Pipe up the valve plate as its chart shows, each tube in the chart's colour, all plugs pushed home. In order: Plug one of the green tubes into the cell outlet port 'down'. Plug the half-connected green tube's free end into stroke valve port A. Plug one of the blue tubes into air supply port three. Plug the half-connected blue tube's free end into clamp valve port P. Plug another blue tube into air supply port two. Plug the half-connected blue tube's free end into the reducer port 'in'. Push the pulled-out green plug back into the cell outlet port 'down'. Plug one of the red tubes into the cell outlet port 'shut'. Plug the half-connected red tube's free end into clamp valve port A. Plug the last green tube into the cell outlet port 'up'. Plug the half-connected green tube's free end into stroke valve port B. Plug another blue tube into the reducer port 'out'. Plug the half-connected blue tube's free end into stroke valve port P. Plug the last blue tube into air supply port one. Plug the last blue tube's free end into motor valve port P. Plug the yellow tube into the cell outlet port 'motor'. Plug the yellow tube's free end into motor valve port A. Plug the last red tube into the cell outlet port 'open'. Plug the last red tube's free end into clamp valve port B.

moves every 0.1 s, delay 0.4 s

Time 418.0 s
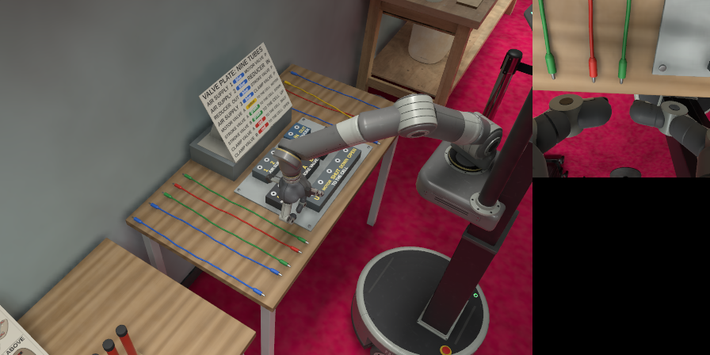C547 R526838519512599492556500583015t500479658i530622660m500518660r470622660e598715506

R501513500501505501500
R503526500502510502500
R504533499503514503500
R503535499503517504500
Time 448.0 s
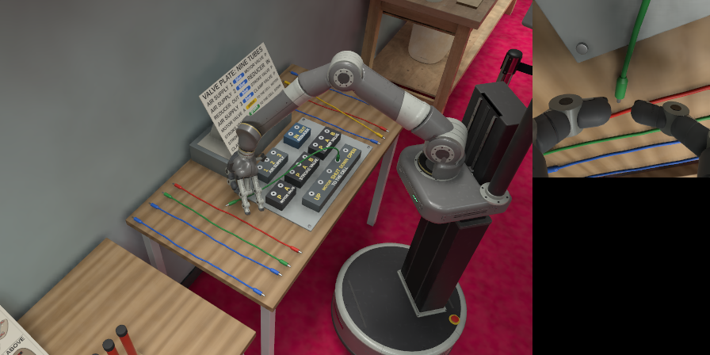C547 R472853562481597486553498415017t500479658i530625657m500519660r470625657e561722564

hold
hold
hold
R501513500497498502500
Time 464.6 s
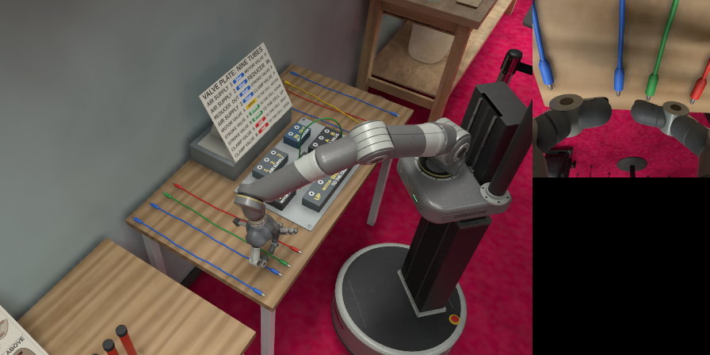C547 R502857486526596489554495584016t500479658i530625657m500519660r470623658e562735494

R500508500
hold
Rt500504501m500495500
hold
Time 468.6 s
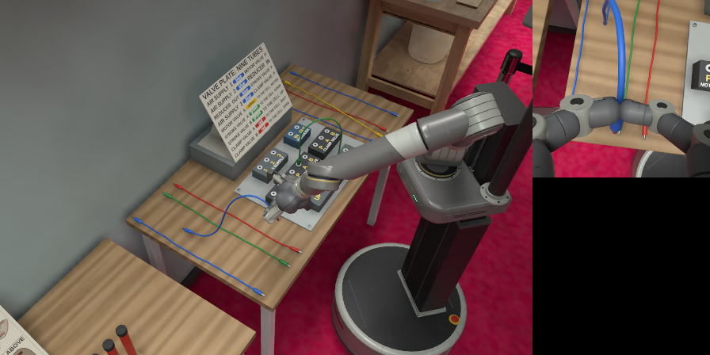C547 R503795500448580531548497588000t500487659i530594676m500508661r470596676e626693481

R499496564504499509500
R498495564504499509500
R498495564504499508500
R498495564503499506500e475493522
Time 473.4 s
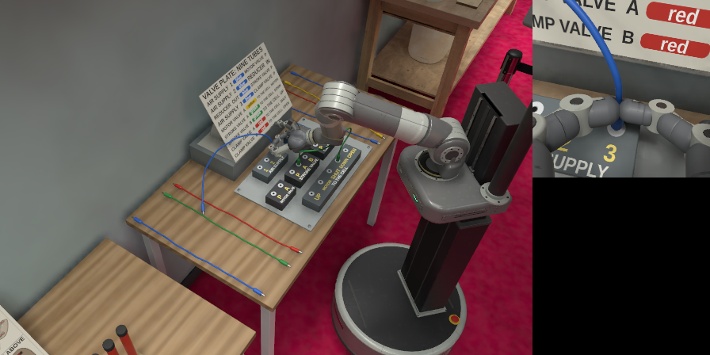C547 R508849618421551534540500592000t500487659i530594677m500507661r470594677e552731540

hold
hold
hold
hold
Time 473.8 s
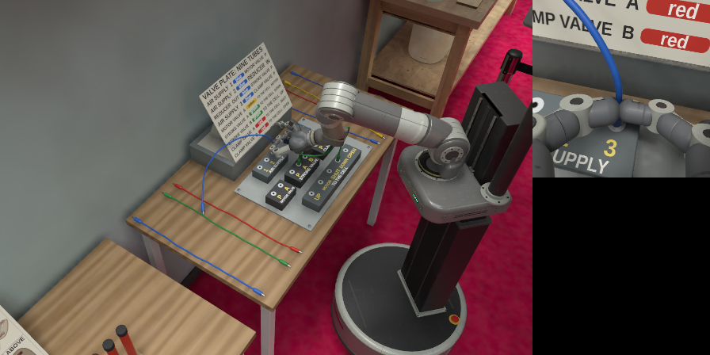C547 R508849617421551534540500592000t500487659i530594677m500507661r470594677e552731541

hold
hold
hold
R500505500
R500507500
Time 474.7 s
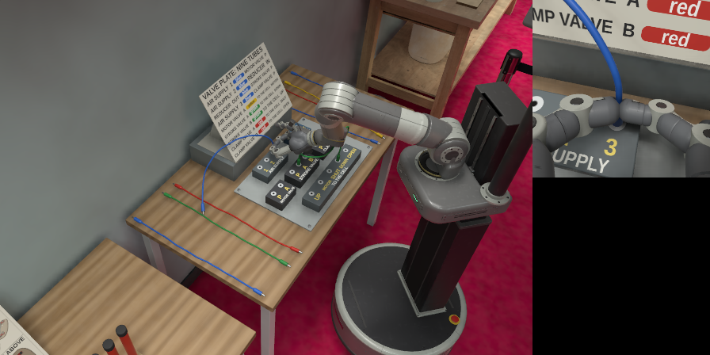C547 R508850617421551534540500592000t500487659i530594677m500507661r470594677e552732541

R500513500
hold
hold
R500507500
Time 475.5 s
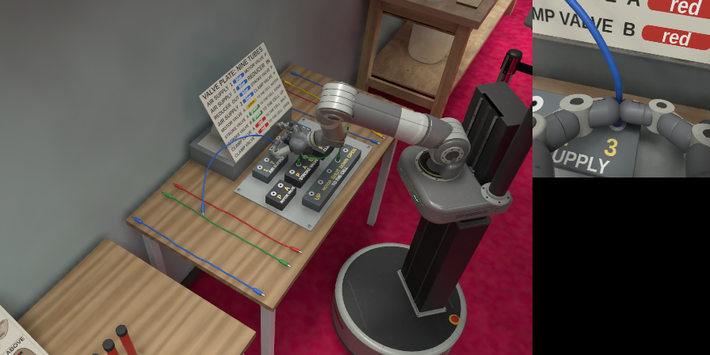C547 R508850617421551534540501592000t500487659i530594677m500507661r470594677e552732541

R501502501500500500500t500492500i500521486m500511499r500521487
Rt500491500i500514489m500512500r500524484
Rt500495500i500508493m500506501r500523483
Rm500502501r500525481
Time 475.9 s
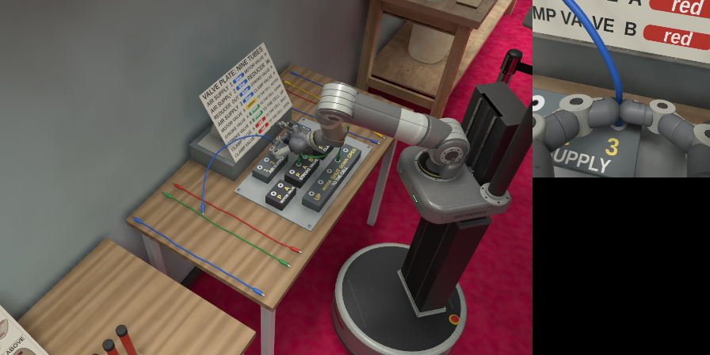C547 R508850616421551533539500592000t500486658i530609669m500510659r470599675e552732540

Ri500503497m500499501r500526480
Rt500501500i500503497r500528478
Rt500501500i500503497m500499500r500530476
Rr500532474
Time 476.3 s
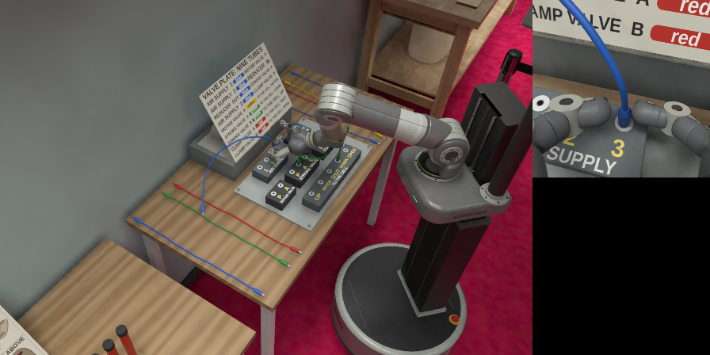C547 R507851615420551532538501592018t500479658i530620661m500520660r470604671e552732541

Ri500503497r500533471
R508498508i500503497m500498499r500534469
R518490511r500536466
R530480516m500497498r500539460
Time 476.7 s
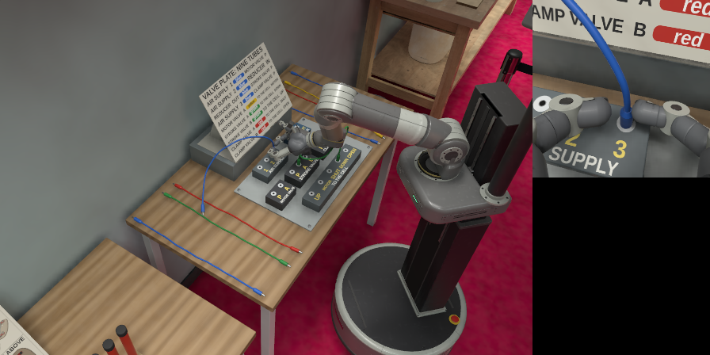C547 R507851615420551531537502593018t500479658i530618663m500520661r470606670e552732541

R537472522i500506495r500515483e511479512
R535468528r500493507e513478518
R527459528m500500501r500491510e519469513
R519448522i500505496e526459501
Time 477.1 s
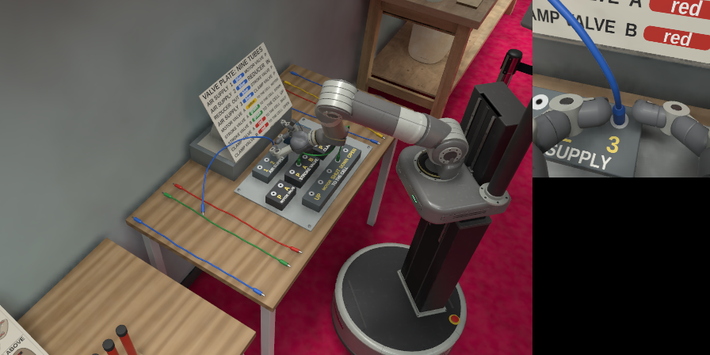C547 R514846619421551533539501592016t500479658i530616665m500519660r470636645e554728544

R511440510500500499500i500505496r500498502e532453486
R503439500500500498500i500505496r500498502e537452474
R497450491499503498500i500504496e537459465
R492461482499505498500e536468460
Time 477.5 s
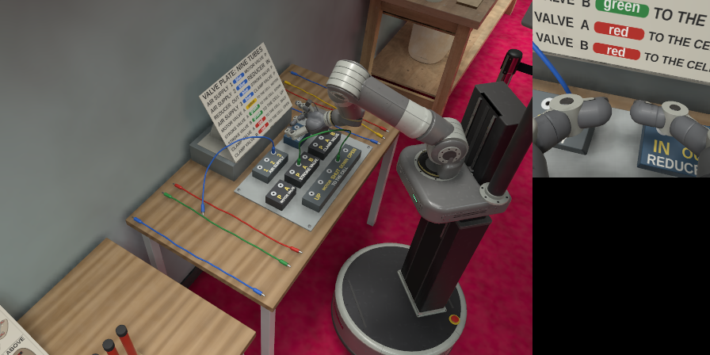C547 R526828630421551534540501592016t500479658i530619662m500518660r470627655e562715548

R488467474499505498500e540470460
R483475463499506497500e550468468
R480483455499507497500e555469478
R479490449498508496500e549476482
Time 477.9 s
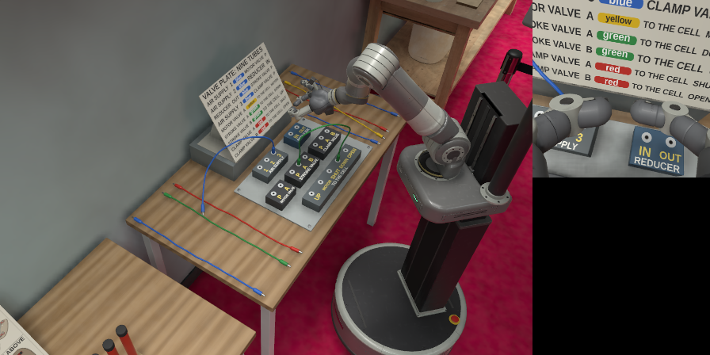C547 R525806626424554536543501590016t500479658i530623658m500518661r470625657e578696534

R477496445497508494500e536487479
R475499442496508493500e522497471
R474500440495509493500e511506460
R474499439494509492500
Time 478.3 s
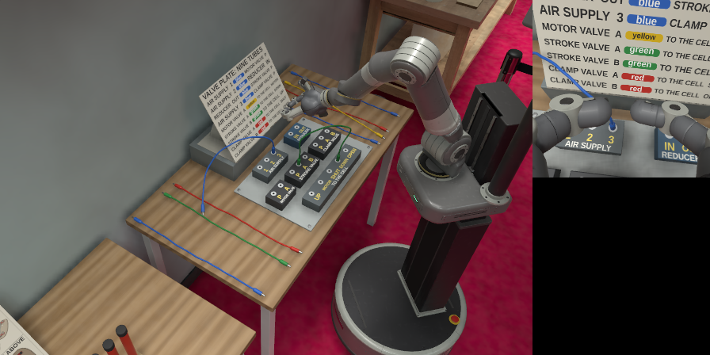C547 R518798608430558542552501585016t500479658i530624657m500518661r470625657e600684523

R474499439493509491500
R474499442492510491500
R473499442491510490500
R473499443490510489500e485515486
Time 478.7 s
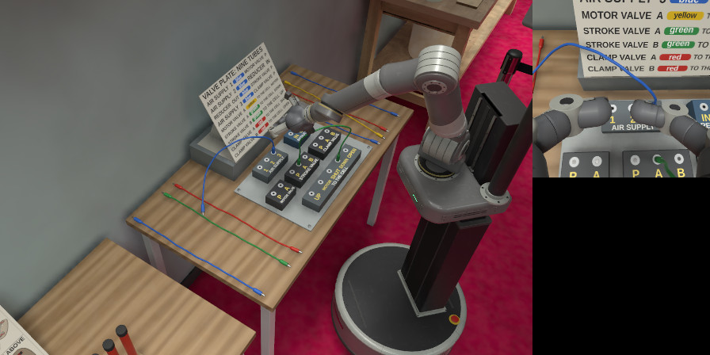C547 R507798582443569546563501577016t500479658i530625657m500518661r470625657e606685506

R474499443489509489500
R474499445487509490500
R473501445486510490500
R474509446485509489500
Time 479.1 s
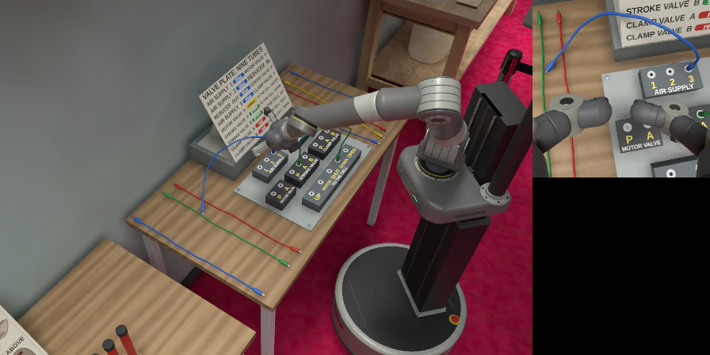C547 R496797555462582543575500567016t500479658i530624657m500518661r470625657e603694492

R475520450484509489500
R478533460483509490500
R483547471483508491500
R489556483482508492500
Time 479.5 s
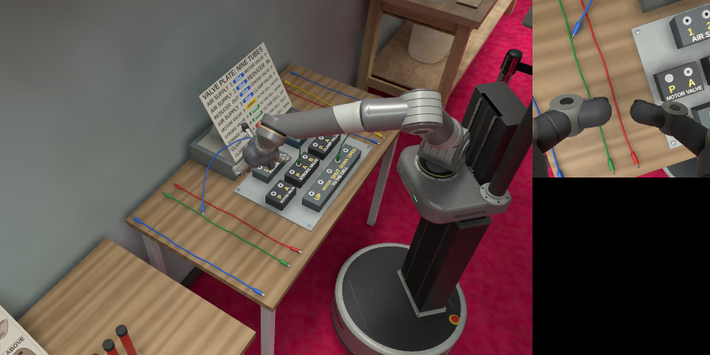C547 R485799530481594529584500555016t500479658i530624657m500518661r470625657e590703491

R493561494482508493500
R496558502484507494500
R498552505487505496500
R499540505492503498500
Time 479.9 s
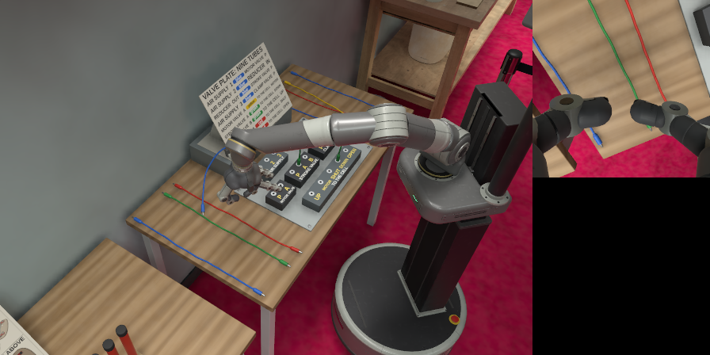C547 R479818514498600506590499543016t500479658i530624657m500518661r470625657e573717496

R500529505
R500517504
R500507502
hold
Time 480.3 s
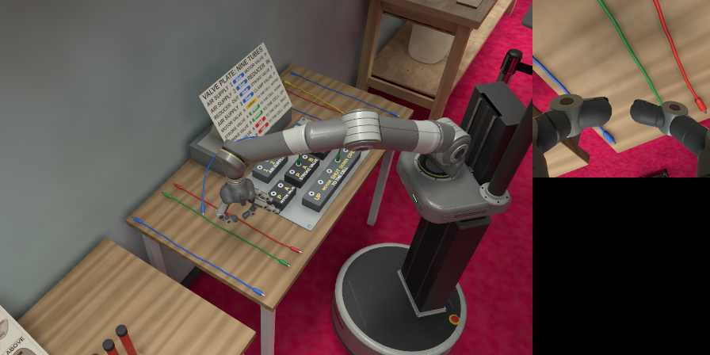C547 R478840513505599488593499536016t500479658i530624657m500518661r470625657e561728504

hold
hold
hold
B502500498
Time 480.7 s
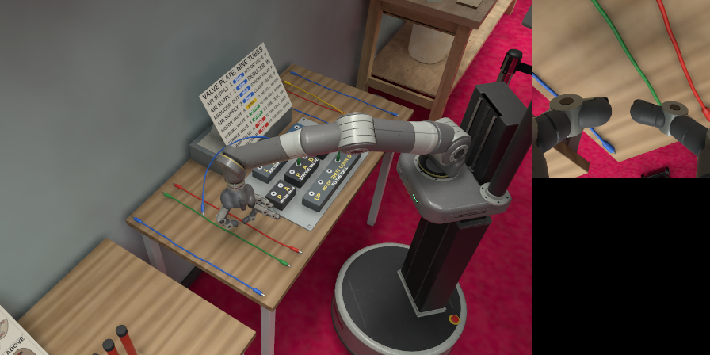C547 R478844514505599487593500536016t500479658i530624657m500518661r470625657e560730504

B511500489
B526499474
R497502502 B540499460
B550498451
B554497446
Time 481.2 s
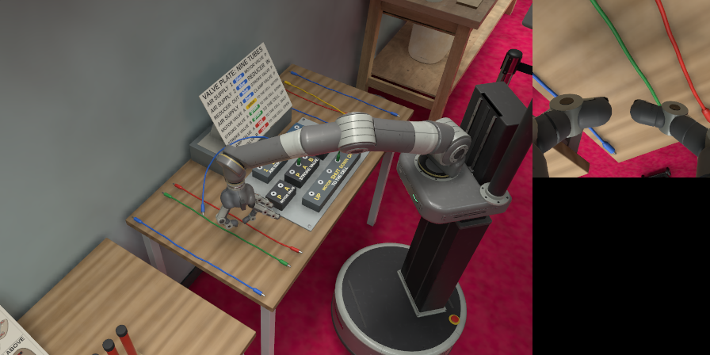C547 R477844515505599487594500535016t500479658i530624657m500518661r470625657e557730505

B552497447
B545498456
B534499468
B519499481
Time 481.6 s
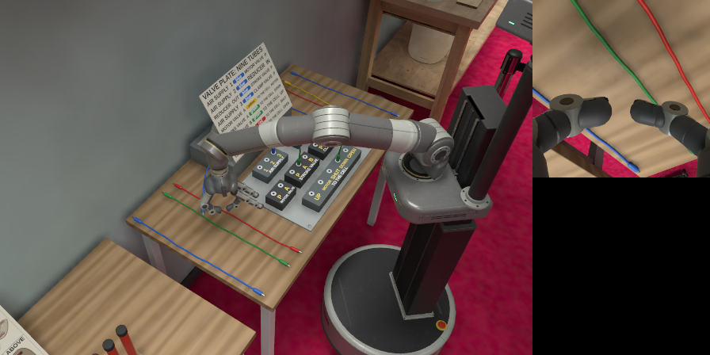C547 R456844536503599487597500523016t500479658i530624657m500518661r470625657e533730517

R502498499
R502498498
hold
hold
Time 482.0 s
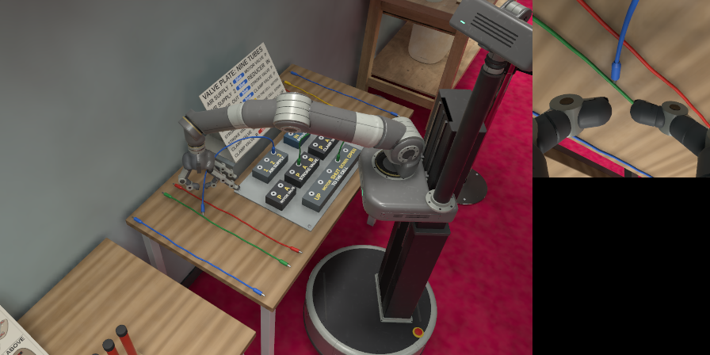C547 R439845559502599486599500511016t500479658i530624657m500518661r470625657e516730528

hold
hold
hold
hold
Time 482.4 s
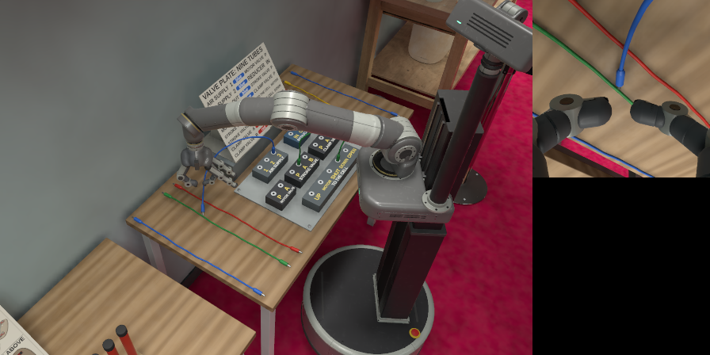C547 R439844559501599487599500510016t500479658i530624657m500518661r470625657e516730528

R500512498501501500500
R501525495503501500500
R501535493505501500500
R501539493506502500500
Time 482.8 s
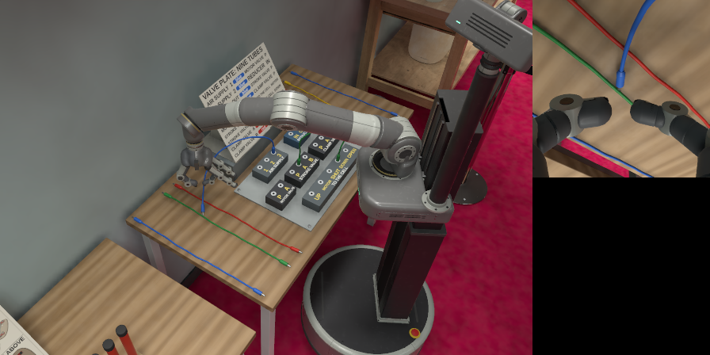C547 R439844559501599487599500510016t500479658i530624657m500518661r470625657e516730528

R501536495505502501500
R501530497503501501500
R501522499
R500515500
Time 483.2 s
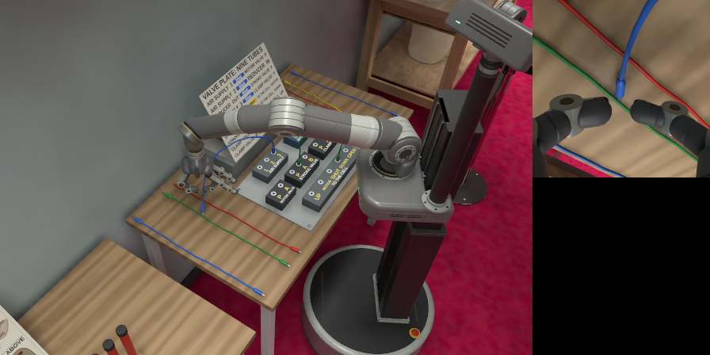C547 R440856557502600492600499509016t500479658i530624657m500518661r470625657e513738523

R500507501
hold
R500499500
Rt500504500m500495500
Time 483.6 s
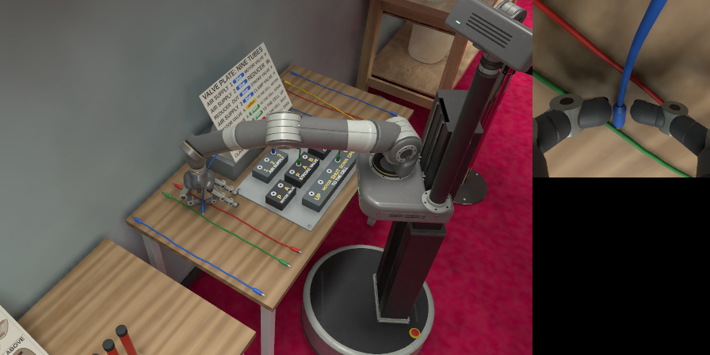C547 R440868556501600495600499507016t500479658i530624657m500518661r470625657e512744522

Rt500505500
Rm500494500
Rt500504500m500494500
Rt500504500m500494499
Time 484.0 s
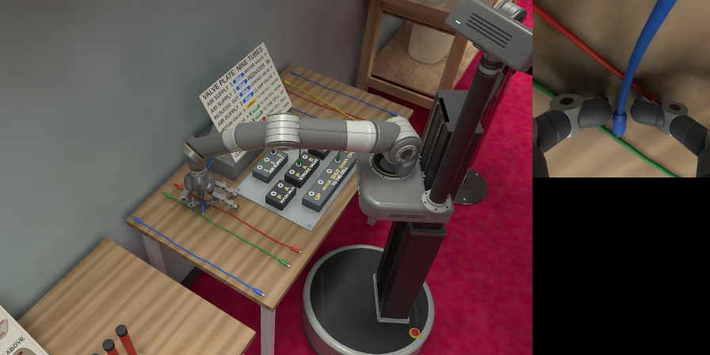C547 R440869556501600495600499507016t500479658i530624657m500518661r470625657e512744522

Rt500504500m500494499
Rt500505500m500494499
Rt500500499m500498498
Rt500506496i500497503m500489493r500498502
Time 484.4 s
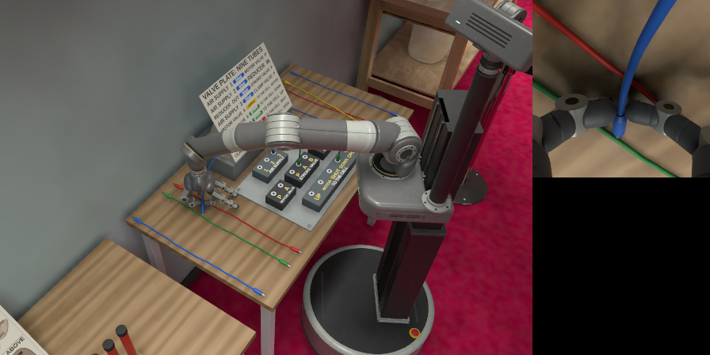C547 R440869556501600495600499507005t500484658i530624657m500512661r470625657e512744522

Rt500510493i500493506m500483489r500493506
Ri500493506r500490508
Rt500509495i500492506m500485491r500491507
Ri500492506r500492506
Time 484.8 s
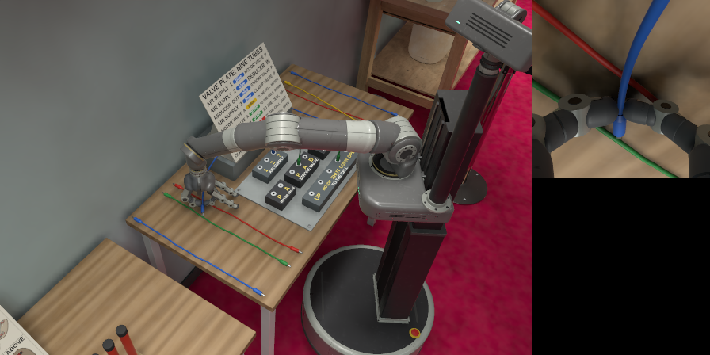C547 R440869556501600495600499507003t500485659i530624657m500511662r470625657e512744522

Ri500492506r500492505
Rt500509495i500492505m500485491r500492505
Ri500492505m500484491r500492505
Rt500510494i500492505m500483490r500492505
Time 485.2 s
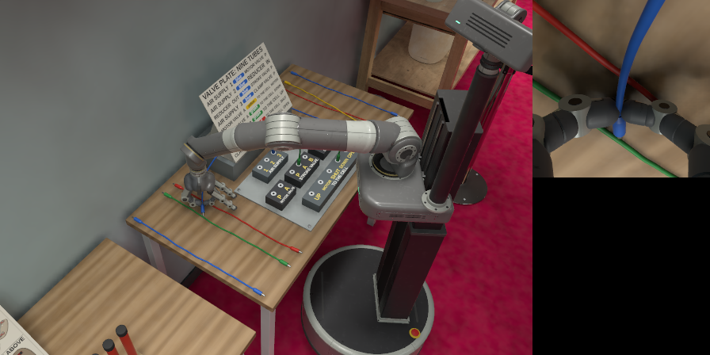C547 R440869556501600495600499507000t500486658i530616664m500509660r470615665e512744522

Rt500509495i500492505m500485491r500492505
Rt500507497m500488494r500496502
Rt500505498i500498501m500492496r500501499
Rt500503498i500503498m500494497r500507496
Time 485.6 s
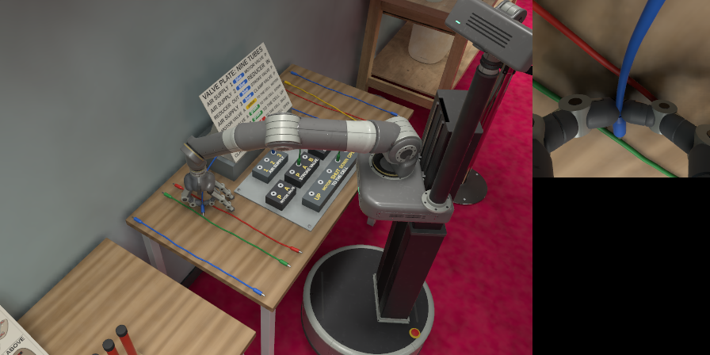C547 R440869556501600495600499507000t500486658i530608669m500509660r470606671e512744522

Rt500504498i500507496m500493496r500510494
Ri500507496m500492496r500509494
Rt500505497i500504497m500491495
Rt500506497i500502499m500490495r500500499
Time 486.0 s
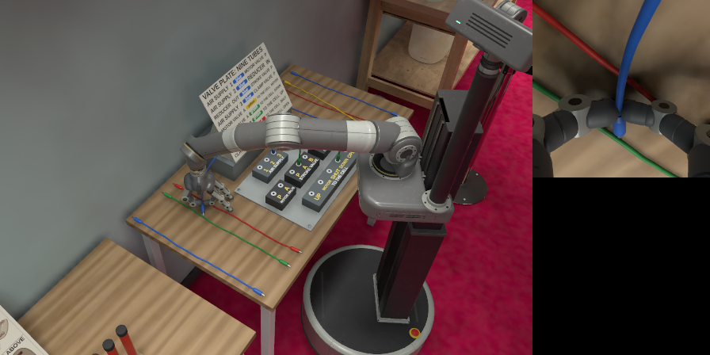C547 R440869556502600496600499507000t500486658i530605671m500509661r470602673e512745522

Ri500499500m500490494r500496502
Ri500497502m500489494r500495504
R500496500t500507496i500499500m500488493r500496503
R500481500t500508496r500495503
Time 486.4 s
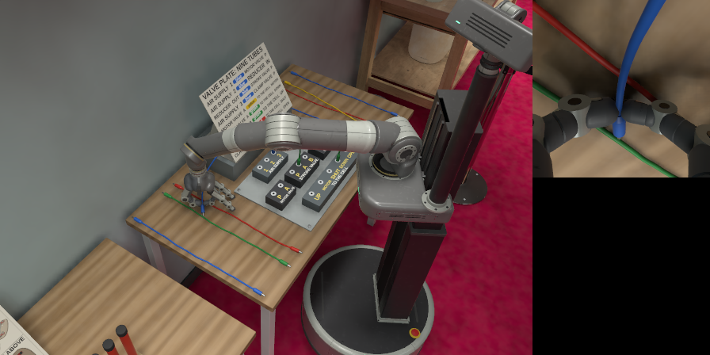C547 R440869556501600495600499507001t500486658i530612667m500510661r470612667e512744522

R500464500m500487492
R500448500t500508495i500505496m500486492r500496502
R500439500t500509495m500485491
R500441500
